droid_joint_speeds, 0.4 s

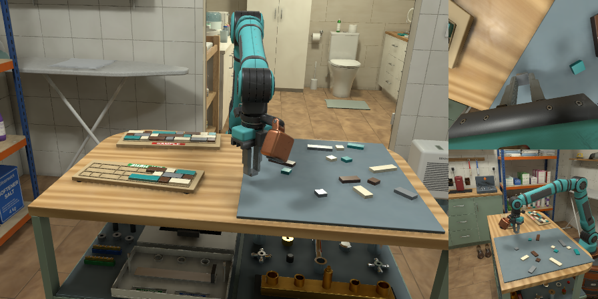R joints 15 20 84 0 76 -39, 823 -205 50, 0 1 -100, -41 91 1, 24. Camera 1756 -536 492, -90 25 -37, 26 97 2

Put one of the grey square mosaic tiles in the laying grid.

[0.26, -0.04, 0.03, -0.01, 0.01, -0.71, 1.00]
